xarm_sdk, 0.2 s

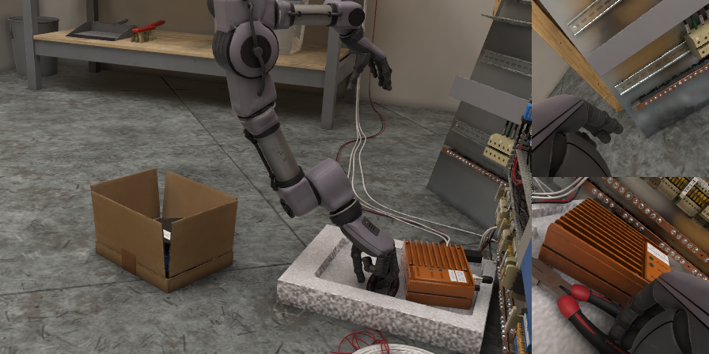R 337 -309 52, 0 0 -100, 74 -68 0, 22, tips 15 28 125, 22 65 126, 5 66 125, -11 40 66, -27 37 60. L 618 187 327, 0 0 -100, -100 0 0, 96, tips 15 12 123, 26 -105 124, 5 -106 125, -16 -106 122, -40 -102 103. Base. Camera -349 -1236 662, 40 85 -34, 91 -41 5
right.set_servo_cartesian([336.7, -308.9, 51.7, 179.9, 0.1, 47.5])
right.set_gripper_position(195)
right.move_thumb(15.1, 28.4, 124.7)
right.move_index(22.1, 65.4, 125.5)
right.move_middle(5.0, 65.6, 125.4)
right.move_ring(-11.3, 40.2, 66.2)
right.move_little(-27.0, 37.5, 59.9)
left.set_servo_cartesian([618.0, 186.9, 326.7, -180.0, 0.0, -90.0])
left.set_gripper_position(850)
left.move_thumb(15.0, 12.0, 123.1)
left.move_index(25.9, -105.4, 124.4)
left.move_middle(5.0, -106.2, 125.3)
left.move_ring(-16.1, -106.3, 121.7)
left.move_little(-39.7, -102.0, 103.2)
base.move(0.0, 0.0, 0.0)

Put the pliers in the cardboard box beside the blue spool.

right.set_servo_cartesian([335.9, -309.0, 50.7, 180.0, 0.1, 47.5])
right.set_gripper_position(193)
right.move_thumb(15.2, 28.5, 124.7)
right.move_index(22.2, 65.0, 125.8)
right.move_ring(-11.3, 40.2, 66.5)
right.move_little(-27.0, 37.5, 60.0)
left.set_servo_cartesian([617.6, 187.2, 326.5, -180.0, 0.0, -90.0])
